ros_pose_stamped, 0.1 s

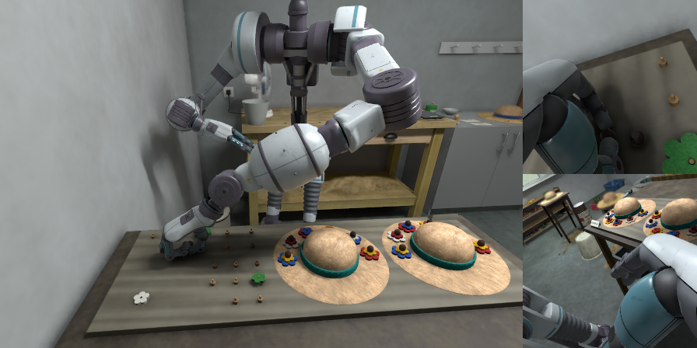R 222 -175 202, -69 37 -62, 51 86 -4, 119, tips 21 -14 152, 30 130 154, 6 130 155. L 690 -155 18, -7 -12 -99, -67 74 -4, 4, tips 24 -40 133, 27 -73 136, 9 -54 93. Base. Camera 1189 247 541, -86 -30 -41, -32 95 -1
right_pose: {position: {x: 0.2224, y: -0.1746, z: 0.2020}, orientation: {x: -0.246, y: -0.866, z: -0.095, w: 0.425}}
right_gripper: {position: 0.1190}
right_thumb: {thumb_x: 0.0213, thumb_y: -0.0136, thumb_z: 0.1519}
right_index: {index_x: 0.0299, index_y: 0.1296, index_z: 0.1536}
right_middle: {middle_x: 0.0058, middle_y: 0.1303, middle_z: 0.1545}
left_pose: {position: {x: 0.6905, y: -0.1552, z: 0.0182}, orientation: {x: 0.355, y: -0.932, z: 0.042, w: 0.055}}
left_gripper: {position: 0.0036}
left_thumb: {thumb_x: 0.0243, thumb_y: -0.0396, thumb_z: 0.1335}
left_index: {index_x: 0.0269, index_y: -0.0733, index_z: 0.1356}
left_middle: {middle_x: 0.0088, middle_y: -0.0540, middle_z: 0.0931}
base: {forward: 0.0000, left: 0.0000, turn_left: 0.000}

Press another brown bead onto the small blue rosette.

right_thumb: {thumb_x: 0.0212, thumb_y: -0.0135, thumb_z: 0.1519}
left_pose: {position: {x: 0.6904, y: -0.1551, z: 0.0180}, orientation: {x: 0.355, y: -0.932, z: 0.042, w: 0.055}}
left_gripper: {position: 0.0000}
left_thumb: {thumb_x: 0.0253, thumb_y: -0.0466, thumb_z: 0.1295}
left_index: {index_x: 0.0279, index_y: -0.0663, index_z: 0.1316}
left_middle: {middle_x: 0.0088, middle_y: -0.0540, middle_z: 0.0891}
